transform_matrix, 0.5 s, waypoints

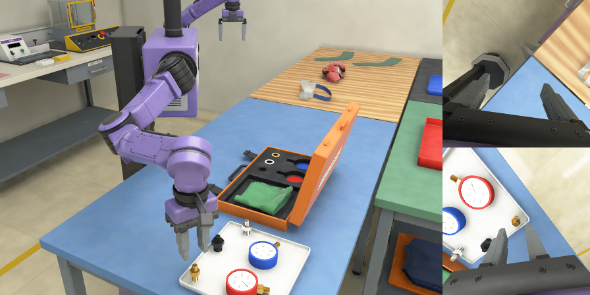R 135 -775 93, 0 0 -100, -87 -50 0, 34. L 279 420 292, 0 0 -100, 100 0 0, 94. Base. Camera 175 -1412 643, 3 89 -45, 100 -3 0
right matrix: 0.497 -0.868 -0.001 0.135 -0.868 -0.497 -0.001 -0.775 0.001 0.001 -1.000 0.093; gripper: 0.034
left matrix: -0.002 1.000 0.001 0.279 1.000 0.002 -0.004 0.420 -0.004 0.001 -1.000 0.292; gripper: 0.094
base: 0.000 0.000 0.000

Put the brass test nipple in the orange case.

right matrix: 0.497 -0.868 -0.001 0.136 -0.868 -0.497 0.001 -0.773 -0.001 0.000 -1.000 0.047
left matrix: -0.002 1.000 0.000 0.279 1.000 0.002 -0.004 0.420 -0.004 0.000 -1.000 0.291
